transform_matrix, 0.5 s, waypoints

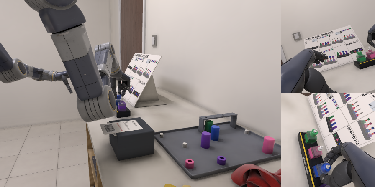R 514 -124 920, 0 -1 -100, 100 -3 0, 29, tips 15 25 125, 24 69 126, 6 68 125, -10 40 65, -22 39 59. L 604 199 929, 16 -73 -66, -57 48 -66, 96, tips 15 12 123, 21 -106 124, 4 -106 125, -13 -107 122, -28 -104 102. Base. Camera -263 -584 1149, 89 39 -24, 41 -91 1
right matrix: 0.033 0.999 -0.005 0.514 0.999 -0.033 -0.007 -0.124 -0.007 -0.005 -1.000 0.920; gripper: 0.029; thumb: 0.015 0.025 0.125; index: 0.024 0.069 0.126; middle: 0.006 0.068 0.125; ring: -0.010 0.040 0.065; little: -0.022 0.039 0.059
left matrix: -0.805 -0.572 0.156 0.604 -0.483 0.480 -0.732 0.199 0.344 -0.665 -0.663 0.929; gripper: 0.096; thumb: 0.015 0.012 0.123; index: 0.021 -0.106 0.124; middle: 0.004 -0.106 0.125; ring: -0.013 -0.107 0.122; little: -0.028 -0.104 0.102
base: 0.000 0.000 0.000

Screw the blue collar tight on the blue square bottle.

right matrix: -0.883 0.469 0.002 0.514 0.469 0.883 -0.008 -0.126 -0.005 -0.006 -1.000 0.920; gripper: 0.028; index: 0.024 0.069 0.125; middle: 0.006 0.069 0.125; ring: -0.010 0.040 0.066
left matrix: -0.804 -0.573 0.156 0.604 -0.484 0.481 -0.731 0.199 0.344 -0.664 -0.664 0.929
